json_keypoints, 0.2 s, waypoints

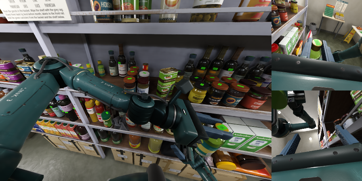R 358 -116 1046, 12 65 75, 99 -17 -1, 100. L 286 -173 1226, 4 -98 -21, -100 -4 1, 26. Base. Head 10 35. Camera 117 16 1438, 81 14 -57, 17 -98 0
{"right": {"points": [343.7, -194.8, 956.3, 298.9, -106.2, 1046.5, 417.2, -126.2, 1045.1]}, "left": {"points": [281.9, -55.2, 1250.5, 262.9, -173.5, 1226.1, 309.4, -171.7, 1225.6]}, "base": [0.0, 0.0, 0.000], "head": [0.175, 0.611]}

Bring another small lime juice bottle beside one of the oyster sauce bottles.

{"right": {"points": [342.1, -194.9, 957.1, 298.3, -105.6, 1047.1, 416.3, -127.2, 1046.0]}, "left": {"points": [281.6, -55.2, 1250.8, 275.9, -173.0, 1226.3, 295.9, -172.2, 1226.1]}, "base": [0.0, 26.1, 0.001], "head": [0.167, 0.620]}
